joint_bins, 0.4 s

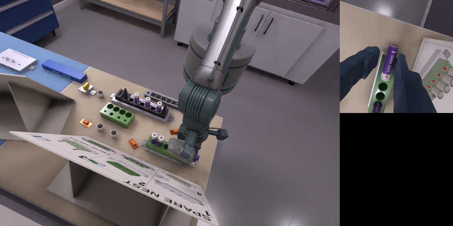R joints 7 49 82 14 49 80, 674 -31 69, 2 18 -98, 99 -11 0, 30. Torso joints 259. Base. Camera 950 -111 605, -61 -5 -79, -26 95 14

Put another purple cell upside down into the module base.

101 131 122 51 135 206 86 128 128 128 128
